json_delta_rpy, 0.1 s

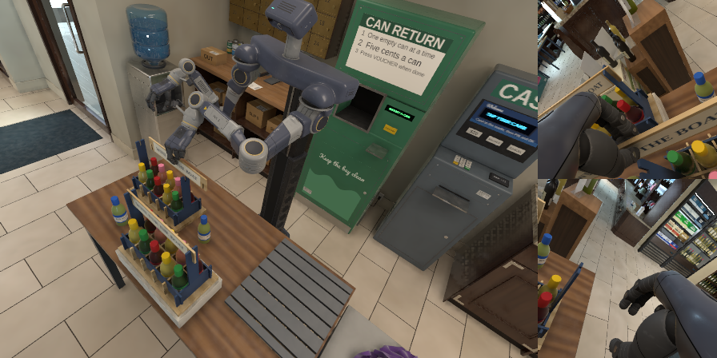R 423 -410 345, 24 -1 -97, 97 -4 24, 38, tips 15 20 124, 24 73 125, 7 74 125, -10 40 66, -21 39 60. L 521 -42 336, 6 1 -100, -95 -31 -6, 1, tips 15 -37 124, 26 -51 125, 5 -54 125, -10 -43 56, -22 -42 51. Base. Camera 836 721 1013, -56 -49 -67, -75 64 15

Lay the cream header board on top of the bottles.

{"left": {"position": {"x": 2.6, "y": -23.4, "z": 0.0}, "rotation": {"roll": 0.0, "pitch": 0.0, "yaw": 0.3}, "grip": 0.00}}
